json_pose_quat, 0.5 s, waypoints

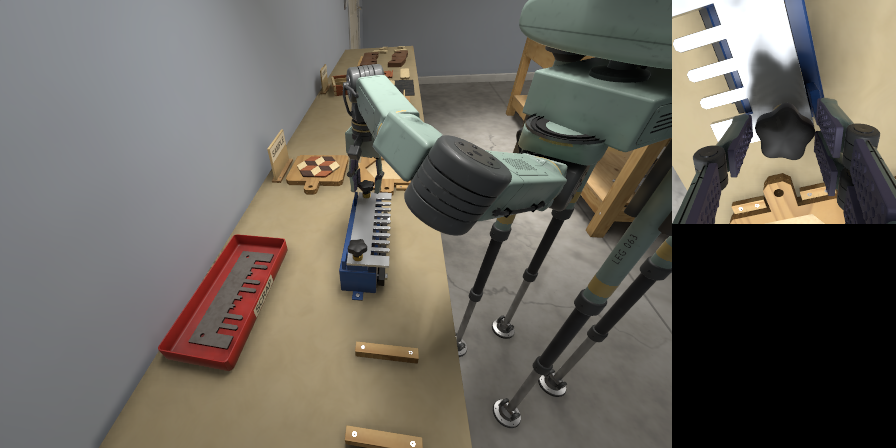R 498 -259 132, 0 0 -100, 70 -72 0, 47. Base. Camera 776 344 565, -22 -73 -65, -93 36 -8
{"arm": {"position": [0.498, -0.259, 0.132], "rotation": [0.002, 0.926, 0.377, 0.000], "gripper": 0.047}, "base": [0.000, 0.000, 0.000]}

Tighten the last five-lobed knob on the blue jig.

{"arm": {"position": [0.498, -0.259, 0.131], "rotation": [0.002, 0.880, 0.474, 0.001], "gripper": 0.007}}
